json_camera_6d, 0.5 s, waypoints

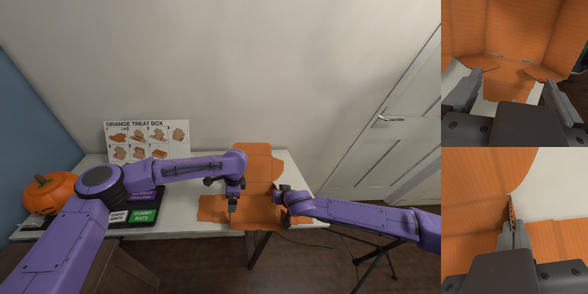R 250 206 677, 1 14 99, 100 1 -1, 6. L 42 200 603, 0 73 68, -1 68 -73, 94. Base. Camera 647, 0 -77 -64
{"right": {"position": [0.250, 0.206, 0.677], "rotation": [0.012, -0.990, 0.138, 1.000, 0.010, -0.009], "gripper": 0.006}, "left": {"position": [0.042, 0.200, 0.603], "rotation": [1.000, 0.005, -0.008, -0.010, 0.681, -0.733], "gripper": 0.094}, "base": [0.000, 0.000, 0.000]}

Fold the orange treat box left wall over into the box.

{"right": {"position": [0.252, 0.212, 0.681], "rotation": [0.013, -0.988, 0.154, 1.000, 0.011, -0.010], "gripper": 0.000}, "left": {"position": [0.040, 0.212, 0.623], "rotation": [1.000, 0.015, -0.020, -0.025, 0.690, -0.724], "gripper": 0.094}, "base": [0.000, 0.000, 0.000]}
